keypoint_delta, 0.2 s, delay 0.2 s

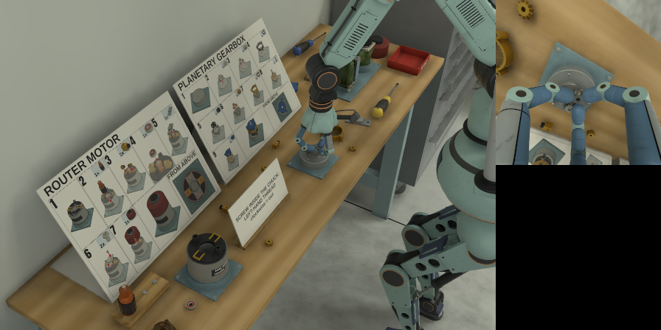R 189 1034 1245, 3 100 2, -55 3 -84, 14, tips 0 -15 132, 13 7 133, -13 7 132. Base. Camera 1086, 0 66 75, 100 0 0

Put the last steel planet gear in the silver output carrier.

R500504500491500487507499511t500505497i493495494m508497495 B500500500
